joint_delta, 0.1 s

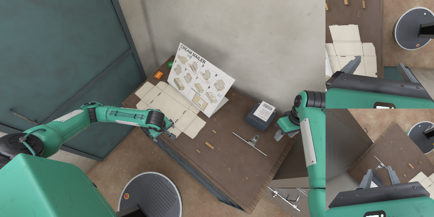R joints 86 30 -94 55 85 -93 151, 748 -321 328, -12 -16 -98, -82 57 0, 45. L joints 33 30 -58 112 42 -100 -39, 469 111 166, 6 -2 -100, -98 19 -6, 110. Torso joints 901. Base. Camera 341 -154 1004, 25 40 -88, 67 -73 -14

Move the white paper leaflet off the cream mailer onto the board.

R500499501496500499498500 B500500500
